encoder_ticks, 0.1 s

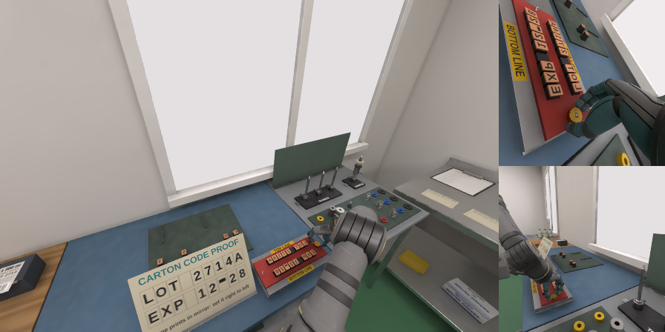R joints 67 49 2 81 40 63 -122, 341 -367 49, 0 0 -100, 83 55 0, 30, tips 12 17 105, 18 59 105, 4 60 105. Torso joints 587. Base. Head -26 31. Camera 20 117 743, 77 -38 -52, -45 -90 0
2808,2610,2072,2970,2506,2760,658,30,12,17,105,18,59,105,4,60,105,587,0,0,2048,1747,2404

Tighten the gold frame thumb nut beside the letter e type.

2789,2703,2080,2807,2396,2923,565,31,12,17,105,18,60,105,4,60,105,587,0,0,2048,1747,2404
